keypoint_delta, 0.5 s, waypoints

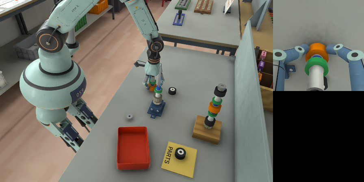R 91 716 889, 0 100 0, 74 0 67, 40, tips 0 -30 147, 23 13 146, -25 14 147. Base. Camera 745, 1 65 76, 100 -1 0

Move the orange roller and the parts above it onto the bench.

R498504504514499504492500484t500505498i499500500m505494498
